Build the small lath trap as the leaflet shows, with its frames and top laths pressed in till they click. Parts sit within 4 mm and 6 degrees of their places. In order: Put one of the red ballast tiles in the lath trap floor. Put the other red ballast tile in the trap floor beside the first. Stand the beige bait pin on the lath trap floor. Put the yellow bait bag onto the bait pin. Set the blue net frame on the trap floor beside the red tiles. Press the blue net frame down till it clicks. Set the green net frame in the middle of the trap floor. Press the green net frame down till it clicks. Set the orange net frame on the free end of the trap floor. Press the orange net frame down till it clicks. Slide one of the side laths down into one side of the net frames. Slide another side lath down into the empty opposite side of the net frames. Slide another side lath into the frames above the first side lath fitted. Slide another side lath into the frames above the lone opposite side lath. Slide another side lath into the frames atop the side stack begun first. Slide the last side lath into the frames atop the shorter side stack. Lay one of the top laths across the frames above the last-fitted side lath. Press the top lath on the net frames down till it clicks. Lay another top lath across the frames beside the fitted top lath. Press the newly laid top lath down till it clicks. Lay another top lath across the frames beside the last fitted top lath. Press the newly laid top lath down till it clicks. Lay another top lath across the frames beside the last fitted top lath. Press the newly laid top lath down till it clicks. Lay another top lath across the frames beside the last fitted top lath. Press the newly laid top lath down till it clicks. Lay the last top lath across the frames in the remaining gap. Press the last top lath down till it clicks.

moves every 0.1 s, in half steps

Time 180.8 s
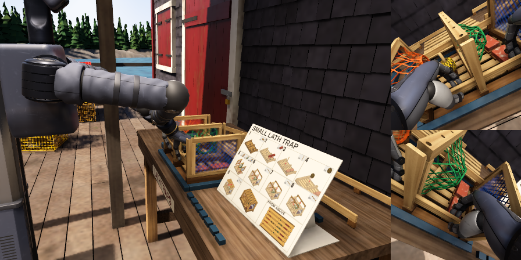C515 R489606539499600506594499534018t515530625i524563626m507564626r490541564l478540557e484528454 L475607577517596480406510469018t515470624i524437626m506437625r490459563l478460557e380531618

R500440500e507462494 L498440499r500500502l501500501e491464507
R500430500r500500502l501500501e506452496 L497432501r500500502l501500501
R498428499 L500426500
R500428500 L500428500r500501501l500501501
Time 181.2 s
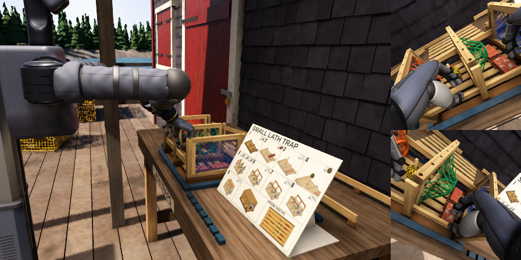C515 R489592539499600506594499534018t515530625i524563626m507564626r490541566l479540559e485520452 L475592577517596480406511469018t515470624i524437626m506437625r490459565l479460559e377524619

R502426501 L500428500e493464501
R500428500t500497500i500503500m500503500 L501428498e492462503
R501430498 L500428500
R504430491501500498500 L495434502501500503500
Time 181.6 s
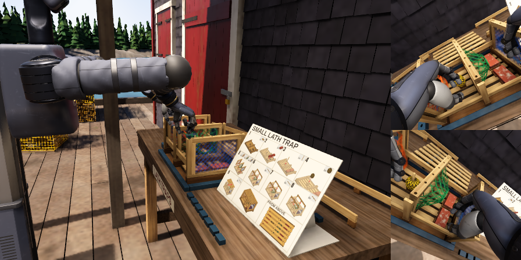C515 R489576539499600506594499534022t515528625i524565626m507566626r490541566l479540559e486511450 L475576577517596480406510468018t515470624i524437626m506437625r490460566l478461560e375517620

R521434470506504491500 L485442516503498503500
R538442444509508484500e506464433 L471454529505498504500
R548450429513510479500e504470422 L462462534506498507500
R550456425513510477500 L462468536508496507500
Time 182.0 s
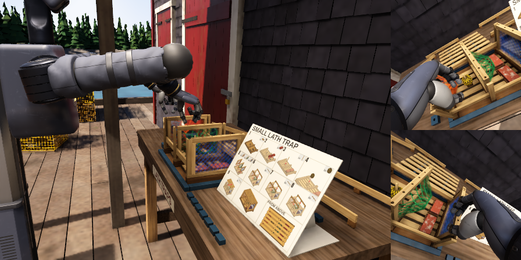C515 R497563529510599513595487529024t515527625i524566626m507567626r490541566l479540559e486503437 L469566583514598483406508467018t515470624i524437626m506437625r490460566l478461560e368513620

R551460423512510477500 L461474538508496507500
R552462426510510476500 L461478538506498507500
R544468440508508480500e491490432 L467480534506498507500
R531476454506506485500 L474484526
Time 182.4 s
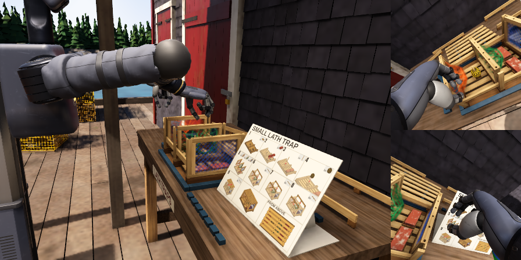C515 R508554513528594519593468520024t515527625i524566626m507567626r490541566l479540559e485502420 L461560591510599489406505465018t515470624i524437626m506437625r490460566l478461560e359512620

R517488474503504493500 L488492514503500503500
L496498505502500501500
hold
hold
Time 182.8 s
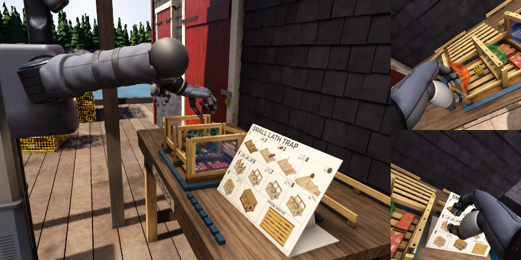C515 R510553510531593520592465518024t515527625i524566626m507567626r490541566l479540559e484502417 L459559593509599490406505465018t515470624i524437626m506437625r490460566l478461560e356512620

R500500500
Re503524497
Re506542491
Re505550493
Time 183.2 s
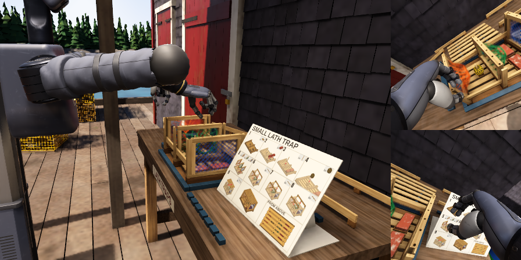C515 R510553510531593520592465518024t515527625i524566626m507567626r490541566l479540559e485506416 L459559593509599490406505465018t515470624i524437626m506437625r490460566l478461560e357512620

Re503550497
R500500500501500498500e502540494
Re501522498
L500500500
